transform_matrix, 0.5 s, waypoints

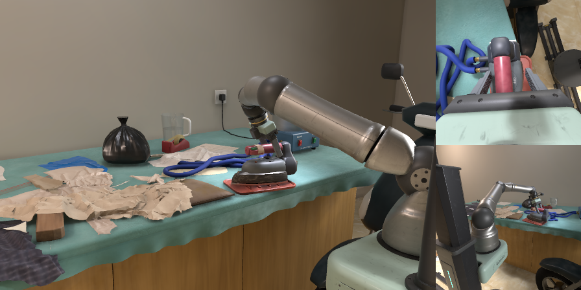R 666 -165 122, -10 -43 -89, -97 22 0, 75. Base. Camera -358 839 470, 78 -58 -22, -59 -80 1
matrix: -0.198 -0.975 -0.102 0.666 -0.873 0.222 -0.435 -0.165 0.447 0.003 -0.895 0.122; gripper: 0.075
base: 0.000 0.000 0.000

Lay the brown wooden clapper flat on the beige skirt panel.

matrix: -0.203 -0.974 -0.104 0.668 -0.872 0.228 -0.434 -0.153 0.446 0.003 -0.895 0.147; gripper: 0.077
